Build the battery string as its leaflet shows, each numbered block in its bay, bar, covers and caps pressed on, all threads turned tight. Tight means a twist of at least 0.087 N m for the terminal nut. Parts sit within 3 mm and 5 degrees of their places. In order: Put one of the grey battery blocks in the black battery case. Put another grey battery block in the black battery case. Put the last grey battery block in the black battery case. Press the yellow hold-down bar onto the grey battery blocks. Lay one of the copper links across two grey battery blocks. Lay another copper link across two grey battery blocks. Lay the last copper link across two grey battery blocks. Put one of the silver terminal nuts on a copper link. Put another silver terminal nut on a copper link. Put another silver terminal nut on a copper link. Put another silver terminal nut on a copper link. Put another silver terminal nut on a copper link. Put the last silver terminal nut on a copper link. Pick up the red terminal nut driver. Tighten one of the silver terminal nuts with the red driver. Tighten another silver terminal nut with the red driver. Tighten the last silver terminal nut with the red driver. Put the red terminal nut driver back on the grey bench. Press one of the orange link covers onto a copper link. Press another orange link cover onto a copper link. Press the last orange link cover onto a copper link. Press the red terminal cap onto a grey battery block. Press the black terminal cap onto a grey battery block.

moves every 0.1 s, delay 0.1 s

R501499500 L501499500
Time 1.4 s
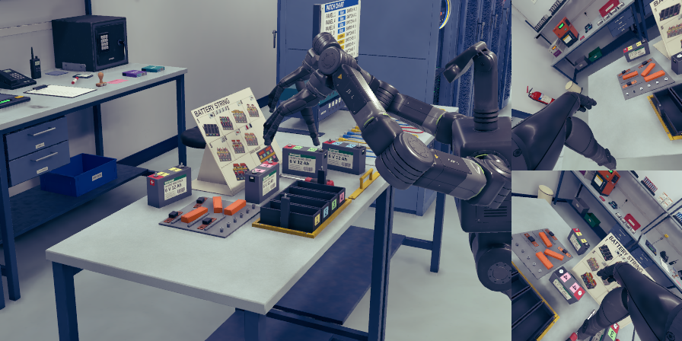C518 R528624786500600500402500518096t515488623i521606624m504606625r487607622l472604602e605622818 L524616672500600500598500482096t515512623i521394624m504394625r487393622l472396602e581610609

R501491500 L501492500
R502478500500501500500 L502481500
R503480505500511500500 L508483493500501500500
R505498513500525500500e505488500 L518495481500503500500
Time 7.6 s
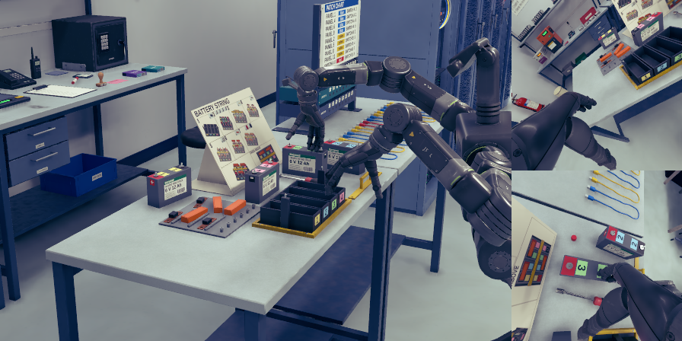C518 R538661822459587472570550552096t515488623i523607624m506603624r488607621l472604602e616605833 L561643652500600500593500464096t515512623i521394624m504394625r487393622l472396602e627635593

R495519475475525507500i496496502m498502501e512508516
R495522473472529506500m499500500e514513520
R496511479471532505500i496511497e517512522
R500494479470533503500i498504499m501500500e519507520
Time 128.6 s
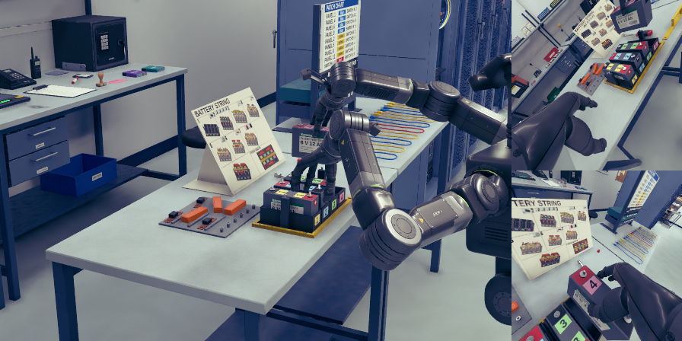C518 R546638764470595501508501600063t512526625i522593627m504615624r487611621l466569611e635609750 L539645653499600502561502421075t510482625i521399626m504385624r487389621l472420609e568637567

R505515499
R504507499
R504500499
hold
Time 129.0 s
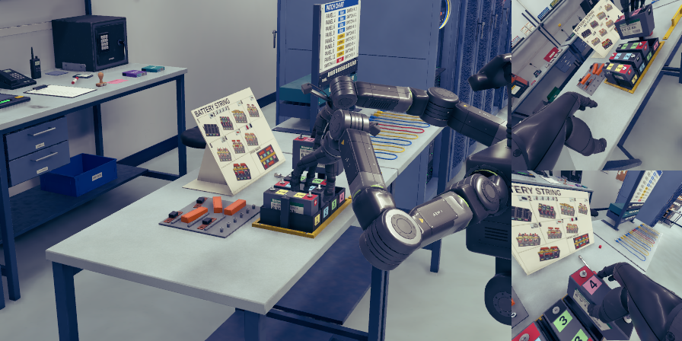C518 R546646764470595501507501600063t512526625i522593627m504615624r487611621l466569611e636614754 L539645653499600502561502421075t510482625i521399626m504385624r487389621l472420609e568637567

hold
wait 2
R504493500
R505492500 L503498501
R506492501
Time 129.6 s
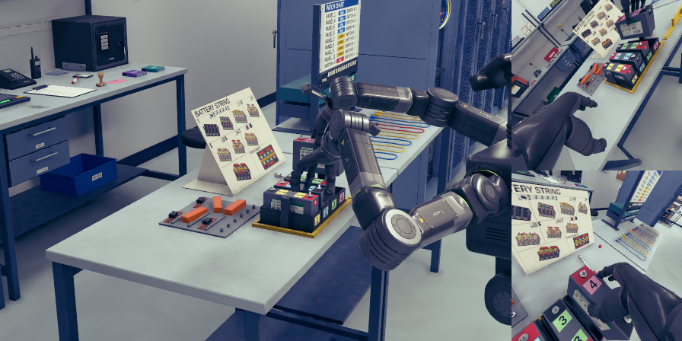C518 R546646764470595501508501600063t512526625i522593627m504615624r487611621l466569611e636614755 L539645653499600502561502421075t510482625i521399626m504385624r487389621l472420609e568637567

hold
hold
hold
hold
hold
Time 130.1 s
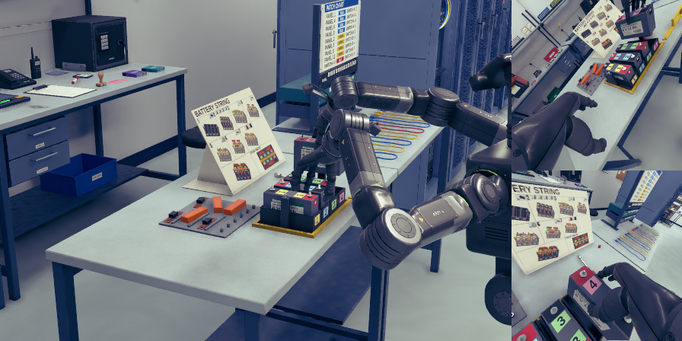C518 R547646765470595501508501600063t512526625i522593627m504615624r487611621l466569611e637614755 L540645653499600502561502421075t510482625i521399626m504385624r487389621l472420609e568637567

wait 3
R502497498501501499500
R500502498
R500508498
R502510500
